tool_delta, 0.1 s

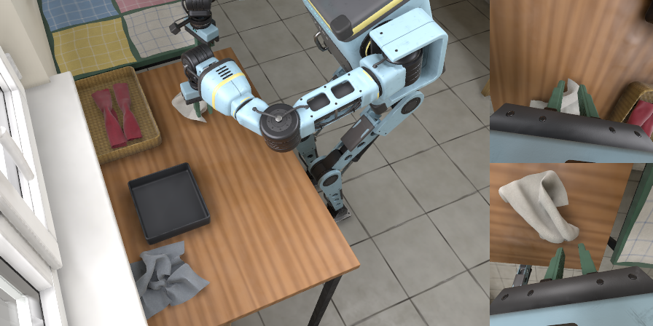R -130 1031 1130, 0 100 0, -67 0 74, 27. L -122 1080 931, 0 100 0, -92 0 -39, 26. Base. Camera 1148, 0 83 56, 100 0 0

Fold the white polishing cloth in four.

R500500500 L489498527500500500500
